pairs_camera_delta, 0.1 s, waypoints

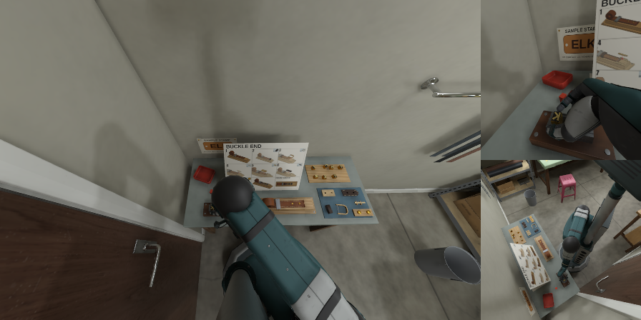R -145 247 834, -72 32 62, 6 -86 51, 18, tips 15 24 125, 15 70 126, 7 43 74. Base. Head 55 60. Camera 904, 0 -50 -87

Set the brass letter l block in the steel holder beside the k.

position x=+2 y=-5 z=-4 grip=-4 thumb thumb_x=+0 thumb_y=+4 thumb_z=-1 index index_x=+0 index_y=-4 index_z=-1 middle middle_x=+0 middle_y=+0 middle_z=+0 | base forward=+0 left=+0 turn_left=+0.0 | head pan=-0.1 tilt=+0.0
